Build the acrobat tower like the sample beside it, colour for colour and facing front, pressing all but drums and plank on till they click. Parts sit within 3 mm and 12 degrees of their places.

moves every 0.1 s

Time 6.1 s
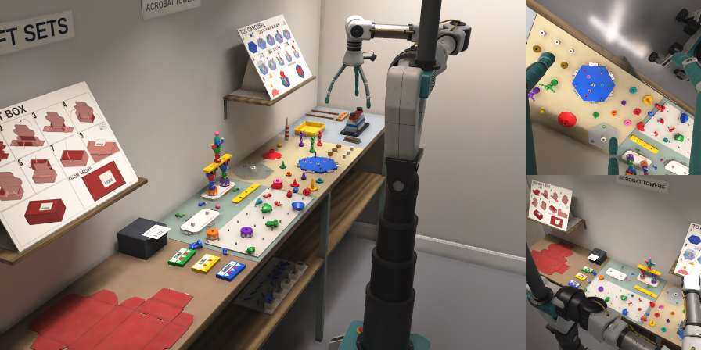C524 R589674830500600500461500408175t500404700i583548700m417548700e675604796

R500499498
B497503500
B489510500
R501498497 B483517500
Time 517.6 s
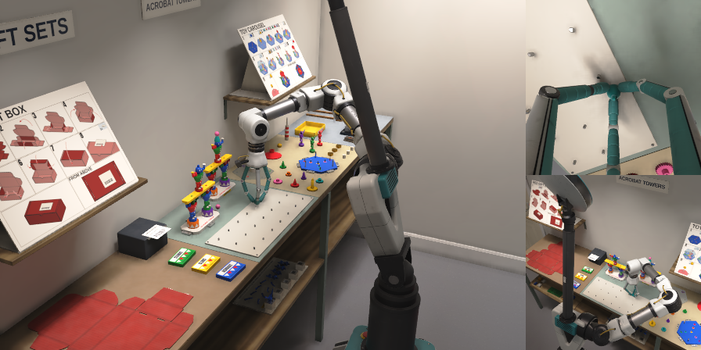C524 R495748752500600500487500599016t500487699i512507699m486508699e569660800

R498474497e502489496
R492463493
R486453489
R478446482500501500500
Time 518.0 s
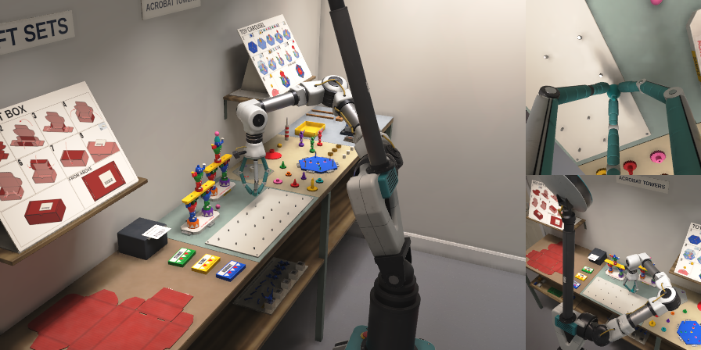C524 R492738751500600500487500599016t500487699i512507699m486508699e568656798

R470441477e476475474
R464441472500502500500
R459442469
R456445466500502500500
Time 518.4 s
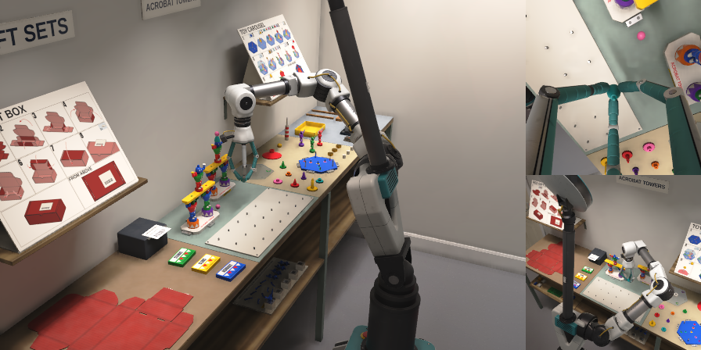C524 R482720743501600500489500599016t500487699i512507699m486508699e560648789

R453447464
R452450463
R451451462500501501500e457487448
R450453462500502501500e457489443
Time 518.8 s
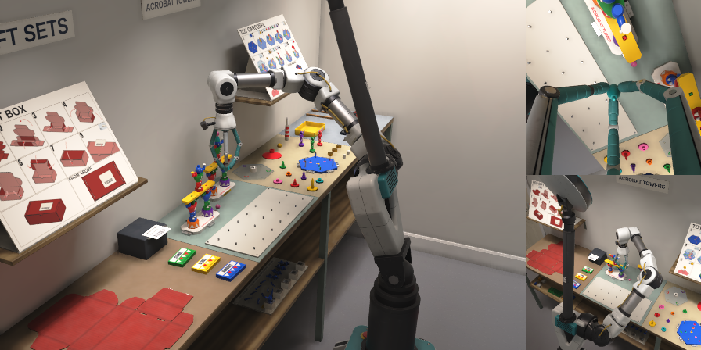C524 R467705733501600500490500600016t500487699i512507699m486508699e547643775

R450455461
R452460463500502501500
R457468466
R465480473
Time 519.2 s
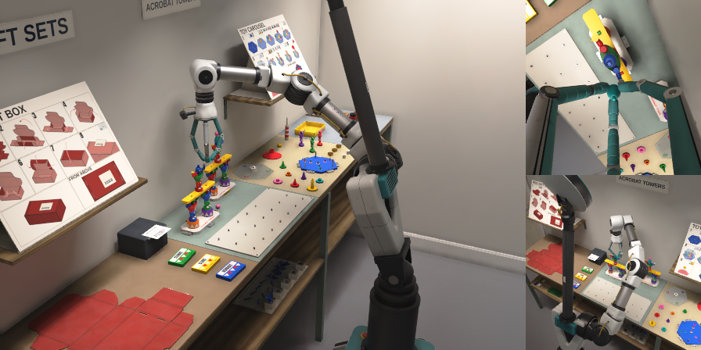C524 R452693722501600499492501600016t500487699i512507699m486508699e534641756

R475491479501501501500
R485497487
R493500493
hold
